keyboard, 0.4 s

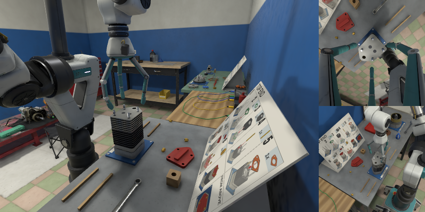R -119 183 527, 0 100 0, -99 0 15, 106, tips 0 -59 199, 51 30 200, -52 30 200. Camera 392, -1 36 93, 100 2 0

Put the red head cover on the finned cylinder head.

> d15 r8 s4 e1 x3 thumb 0 1 1 index -1 -1 0 middle 2 -1 0
